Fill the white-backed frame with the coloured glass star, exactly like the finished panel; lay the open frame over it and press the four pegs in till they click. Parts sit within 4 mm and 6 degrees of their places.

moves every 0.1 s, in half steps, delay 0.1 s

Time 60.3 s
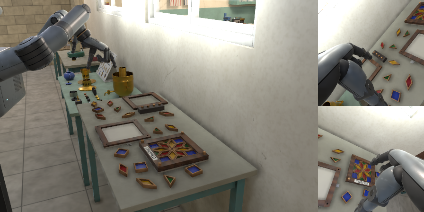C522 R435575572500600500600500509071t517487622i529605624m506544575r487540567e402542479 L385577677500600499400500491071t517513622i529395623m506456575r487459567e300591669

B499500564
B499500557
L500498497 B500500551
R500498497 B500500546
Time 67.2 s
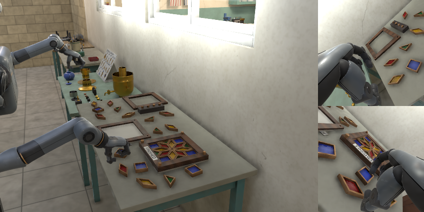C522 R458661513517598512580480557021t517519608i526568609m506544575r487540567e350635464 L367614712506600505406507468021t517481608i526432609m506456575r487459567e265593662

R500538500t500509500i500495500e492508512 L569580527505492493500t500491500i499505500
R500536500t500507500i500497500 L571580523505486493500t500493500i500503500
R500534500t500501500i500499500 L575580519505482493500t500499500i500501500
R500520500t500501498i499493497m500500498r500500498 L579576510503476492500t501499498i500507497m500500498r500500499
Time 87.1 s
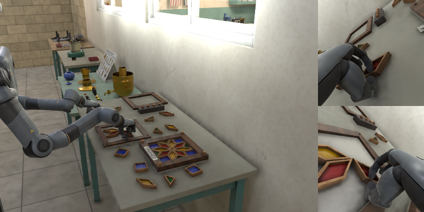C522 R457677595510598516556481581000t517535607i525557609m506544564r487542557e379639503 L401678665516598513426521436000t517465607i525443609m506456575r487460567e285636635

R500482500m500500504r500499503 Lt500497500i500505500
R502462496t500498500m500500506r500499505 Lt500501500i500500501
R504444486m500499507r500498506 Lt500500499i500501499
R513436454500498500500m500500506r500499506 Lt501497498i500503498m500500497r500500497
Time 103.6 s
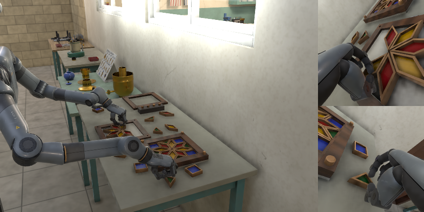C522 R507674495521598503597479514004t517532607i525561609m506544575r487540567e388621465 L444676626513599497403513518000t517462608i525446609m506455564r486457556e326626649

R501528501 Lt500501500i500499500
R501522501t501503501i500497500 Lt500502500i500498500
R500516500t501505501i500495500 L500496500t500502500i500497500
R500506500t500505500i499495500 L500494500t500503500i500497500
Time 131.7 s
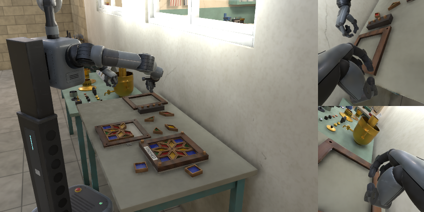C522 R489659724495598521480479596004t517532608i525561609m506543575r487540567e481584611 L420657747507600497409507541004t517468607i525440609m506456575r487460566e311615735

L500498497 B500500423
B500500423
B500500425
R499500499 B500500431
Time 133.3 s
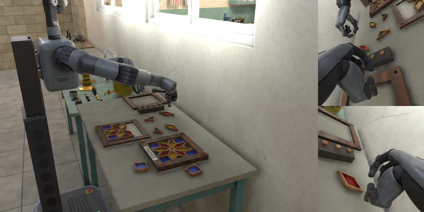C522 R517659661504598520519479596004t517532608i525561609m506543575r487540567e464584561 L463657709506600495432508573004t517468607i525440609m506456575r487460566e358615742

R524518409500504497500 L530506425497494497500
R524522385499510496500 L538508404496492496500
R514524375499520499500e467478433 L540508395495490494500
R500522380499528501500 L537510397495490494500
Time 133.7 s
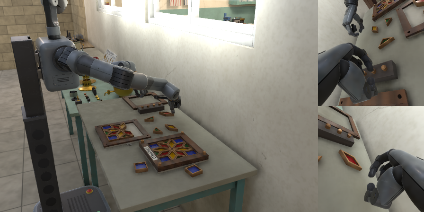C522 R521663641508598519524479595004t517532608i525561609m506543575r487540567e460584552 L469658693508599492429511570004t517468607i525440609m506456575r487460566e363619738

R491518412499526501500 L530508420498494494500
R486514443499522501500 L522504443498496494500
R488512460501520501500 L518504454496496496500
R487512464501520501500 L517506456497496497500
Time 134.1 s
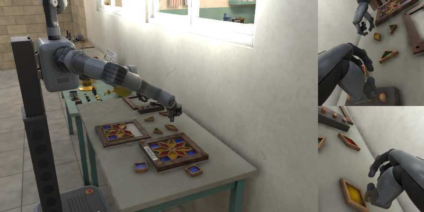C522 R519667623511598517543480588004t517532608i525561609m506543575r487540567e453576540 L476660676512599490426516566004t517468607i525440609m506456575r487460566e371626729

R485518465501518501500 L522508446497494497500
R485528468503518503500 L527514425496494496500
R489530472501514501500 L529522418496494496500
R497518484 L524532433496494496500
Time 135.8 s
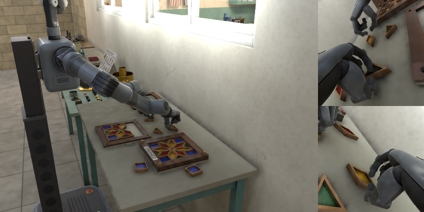C522 R517673616511598517554479581004t517532608i525561609m506543575r487540567e445585533 L485677655517598487423522560003t517467607i525440609m506456575r487460566e377633712

L500508500
Lt500497500i500505500
Lt500497501i500499500
R500500500
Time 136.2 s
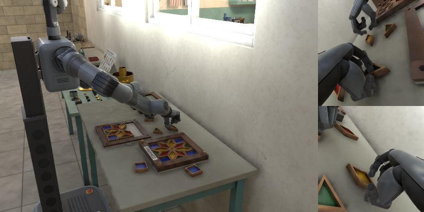C522 R516673616512598517554479581004t517532608i525561609m506543575r487540567e445585533 L485678655517598486423522560000t517463607i525444609m506456575r487460566e377633711

Lt500497500
Lt501500499i500503499
Lt501498498i500506498m500500497r500500498
Lt501496497i499508497r500500497
L499498501m500500497r500500497
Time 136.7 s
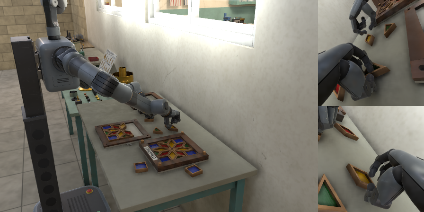C522 R516673616511598517554479581004t517532608i525561609m506543575r487540567e445585533 L485678655517598486423522560000t517462607i525445608m506456573r487459565e377633712

L494478500501502501500t501495497m500500497r500500497
L488452495i500505498m500500497r500500497
L461436481500506500500t501497498i500502499m500500497r500500497
L431438465500512500500t501498499m500500497r500500497
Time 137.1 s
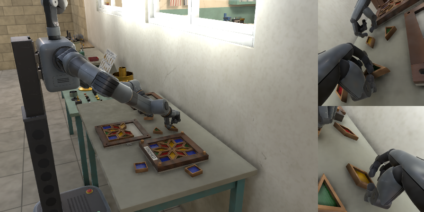C522 R517673616511598517554479581004t517532608i525561609m506543575r487540567e445585533 L483672654517598487424521561000t517462607i525446609m506456569r487459561e375633714

L408462454501516501500m500500497r500499498
L397484447503518503500t501497499i500502499
L393496446501518501500i500503498m500500498r500499499
L393500446501518501500t501496498r500499498
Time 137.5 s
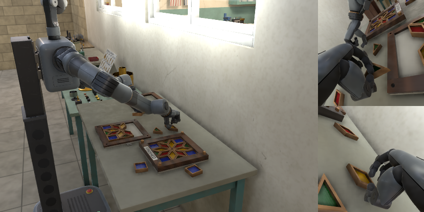C522 R516673616511598517554479581004t517532608i525561609m506543575r487540567e445585533 L463665644515598486431520570000t517462607i525446608m506456566r487459559e365635716

L400504447500518503500t501495498i500504498m500499498
L413506454500516503500t501494497
L433512466500512503500i500505497
L455516476501508501500i500505498e471504491
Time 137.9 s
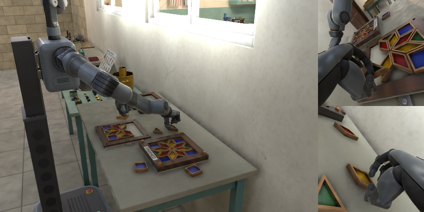C522 R516673616511598517554479581004t517532608i525561609m506543575r487540567e445585533 L445665634512598485439519577000t517461607i525446608m506455564r487458557e357637717

L478512487t500496498i499504498r500499499
L493504495t500498499i500502499r500499500
L499500499499500501500m500501502r500500501
Lr500501502
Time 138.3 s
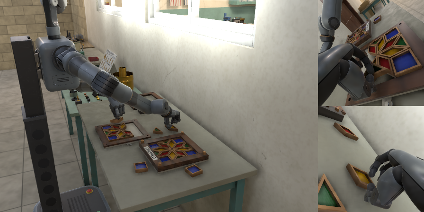C522 R516673616511598517554479581004t517532608i525561609m506543575r487540567e445585533 L438668631511598485441519579000t517461607i525446609m506455564r486457556e353638715

L501500501m500501502r500501502
hold
L500502503505502503500
L500504503509504508500
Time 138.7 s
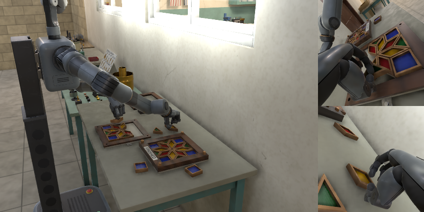C522 R516673616511598517554479581004t517532608i525561609m506543575r487540567e445585533 L438668631511598485441518579000t517461607i525446609m506456566r487458559e354638716

L501506501511506509500
L501506501511506509500
L501506501511506509500
L501506501509504508500
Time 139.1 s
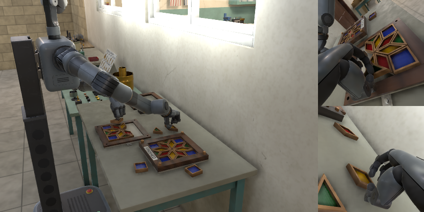C522 R517673616511598517554479581004t517532608i525561609m506543575r487540567e445585533 L438669632505600492443509582000t517461607i525446609m506456566r487458559e359637716

L500506500507502505500
L499510499
L500510494
L500508492
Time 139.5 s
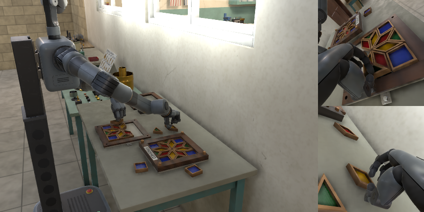C522 R517673616511598517554479581004t517532608i525561609m506543575r487540567e445585533 L438671632500600497445503583000t517461607i525446609m506456566r487458559e362636715

L500510494
L499512499
L499514501
L499514501
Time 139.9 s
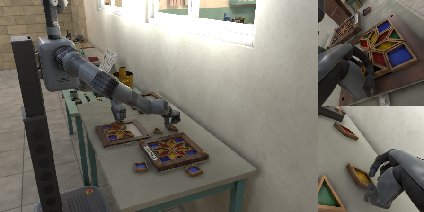C522 R517673616511598517554479581004t517532608i525561609m506543575r487540567e445585533 L439673631501600497445503583000t517461607i525446609m506456566r487458559e362637714

L499510501
hold
hold
hold
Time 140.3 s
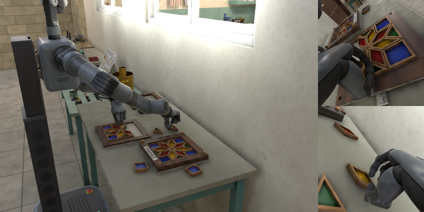C522 R517673616511598517554479581004t517532608i525561609m506543575r487540567e445585533 L438675631501600497445503583000t517461607i525446609m506456566r487458559e361637714

R501514501 L500500500t500499499i500501499
R501528501 Lt499500500i500501500
R501532501 Lt500501500i500499500
R500524500t500503500i500497500 L500498500t500502500i500498500
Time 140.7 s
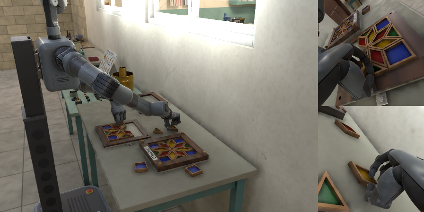C522 R517676616511598518554479581004t517532608i525561609m506543575r487540567e445587534 L438675631501600497445503583000t517462607i525446609m506456566r487458559e361637714

R500514500t500505500i499495500 L500496500t500503500i500496500
R500506500i499495500 L500494500t500505500i500494500m500500504r500501504
Rt500504500i499495500 L500490500m500500506r500501505
Rt500503500i500499500 L501484501i500498500m500500506r500501505
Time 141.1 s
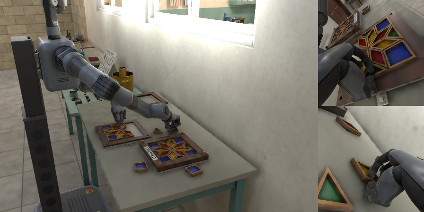C522 R517679616512598518554479581000t517537608i525555609m506543575r487540567e445590535 L438674631501600497445503583002t517466607i525440609m506456570r487459562e362637714

Rt500499500 L502466506t501506500i501494500m500500504r500501504
Rt501501498i500498499m500500499r500500499 L503448516t500511501i501489500m500500503
Rt501503497i500495498m500500497r500500497 L510442547t500515501i501485500
Rt501505497i500494497 L517448582t500512500i501489500r500500501
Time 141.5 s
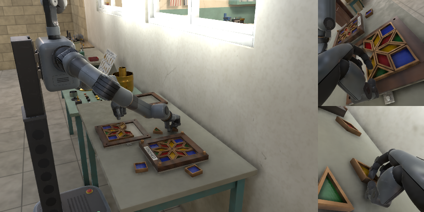C522 R517679616512598518554479581000t517537607i525555608m506543574r487540566e445590535 L439666634501600497445503583014t517475608i526432609m506456574r487460566e363636716

Rm500500497r500500497 L521466607t500507500
R499498501t501506498m500500497r500500497 L522488617
R494474500m500500497r500500497 L523498622
R486446502500494500500i500495498m500500497r500500497 L523500619
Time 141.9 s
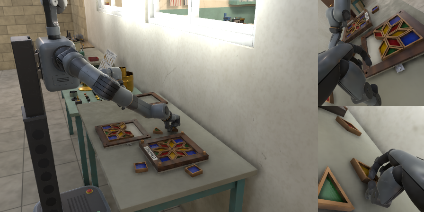C522 R516677616511598517554479581000t517538607i525554608m506544569r487540562e445588534 L444660660501600497445503583028t517484608i527423609m506456575r487460567e358627731

R453432510497480500500m500500497r500500497 L523500619501498499500e472468541
R421436517494468500500 L520500616
R411460512494466502500t501506497i499494497m500500497r500501498e506406500 L515500601e489482518
R416486505497468503500e499442499 L515500583e492476521
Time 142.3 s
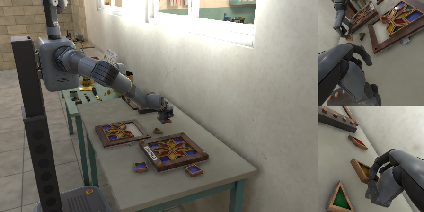C522 R503665618509598516538482591000t517538607i525554608m506544566r487540558e446569533 L448660684502600497444504583028t517484608i527423609m506456575r487460567e353621738

R417500507497468503500 L513502572e495476521
R409500498497462503500m500501499r500501499 L515500580
R394500480496454504500 L517500597
R387500467497450503500 L520500613
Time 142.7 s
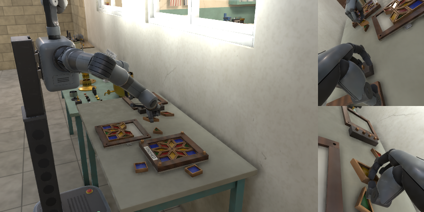C522 R484665616503599515512485598000t517538607i525554609m506544564r487542557e442565529 L451660702501600497444503583028t517484608i527423609m506456575r487460567e352616743

R395502457497454503500 L520500619
R415508458500462503500 L523500622
R440520468501472504500 L524500620
R466522480500482503500 L524500618
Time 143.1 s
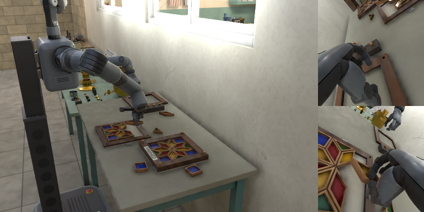C522 R467666608499599514487486598000t517538607i525554609m506545564r487542557e437561526 L455660725502600497444504583028t517484608i527423609m506456575r487460567e354612745

L523502619503498500500
L520506613
L518514604
L514528584
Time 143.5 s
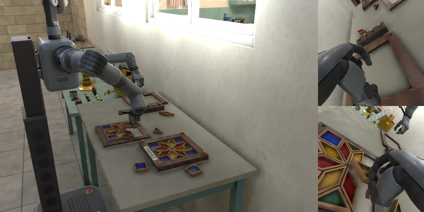C522 R464668606497599514482486597000t517538607i525554609m506545564r487542557e436562526 L460660750502600497444503582028t517484608i527423609m506456575r487460567e362608746

L509542559
L507550534
R499500499 L503552519
L500540508
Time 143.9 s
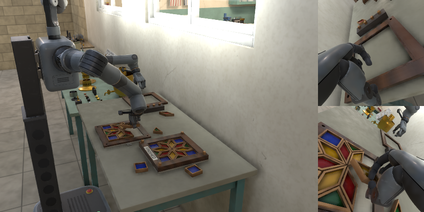C522 R464668606497599514482486597000t517538607i525554609m506545564r487542557e437562526 L462671761502600497443503582028t517484608i527423609m506456575r487460567e375606743

hold
hold
hold
L500500500
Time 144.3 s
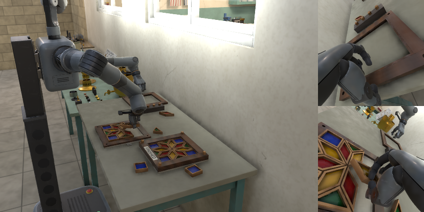C522 R464668606497599514482486597000t517538607i525554609m506545564r487542557e436562526 L462673762502600498443503582028t517484608i527423609m506456575r487460567e375607742

R501502501501500501500
R504512504503500503500
R507524505503498503500
R504522502
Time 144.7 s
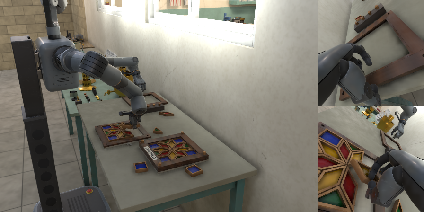C522 R464670607496599515482484597000t517538607i525554609m506545564r487542557e437564526 L462673762502600498443503582028t517484608i527423609m506456575r487460567e375607742

R501516499501500501500
R495510497
R492508497
R495508497
